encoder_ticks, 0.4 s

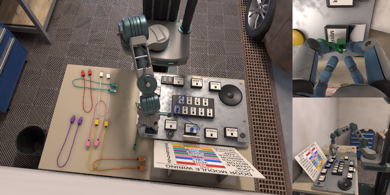R joints 58 -77 30 90 1 60 63, 552 -5 78, 0 -1 -100, 71 -70 1, 28, tips 0 -24 158, 25 0 158, 0 23 158, -23 0 158. Torso joints 593. Base. Camera 830 6 1074, -38 -3 -93, -11 99 1
2704,1175,2389,3078,2060,2730,2762,28,0,-24,158,25,0,158,0,23,158,-23,0,158,593,0,0,2048

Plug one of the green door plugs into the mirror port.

2701,1175,2389,3077,2061,2730,2766,0,0,3,145,-13,0,137,0,-13,138,12,0,138,593,0,0,2048
